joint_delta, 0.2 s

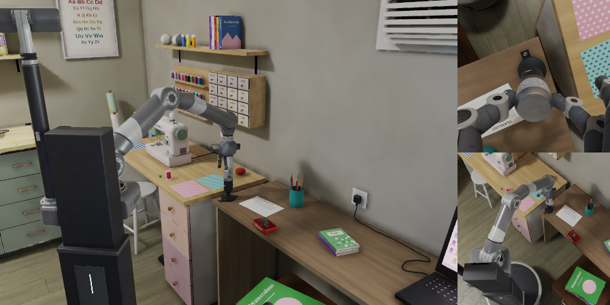R joints 28 54 -15 67 -4 70 -82, 625 -409 163, 3 1 -100, 95 31 3, 44, tips 0 -35 175, 30 95 177, 0 33 177, -30 108 170. Torso joints 776. Base. Camera -1233 -630 902, 94 11 -32, 11 -99 -1

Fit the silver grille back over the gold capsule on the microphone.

R464505441509552496733485t500524493i500500500m500464487r500501500 B500500500
